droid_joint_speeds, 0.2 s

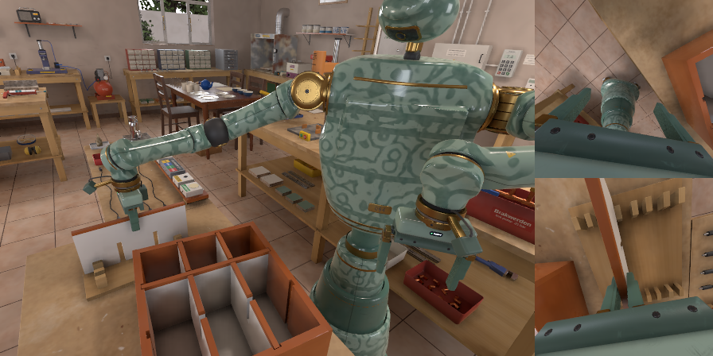R joints 11 61 6 67 93 -111 51, 347 -651 123, 1 -1 -100, -61 -79 0, 12. L joints 97 20 -101 102 120 -96 111, 413 45 241, 0 0 -100, 1 -100 0, 110. Torso joints 452. Base. Camera 866 -113 616, -86 -25 -45, -30 95 4

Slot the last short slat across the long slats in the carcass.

[-0.08, 0.20, 0.06, 0.21, 0.32, -0.24, 0.26, 1.00, 0.00, 0.01, 0.00, 0.01, 0.00, 0.00, 0.00, 0.00, 0.000, 0.000, 0.000, 0.00]
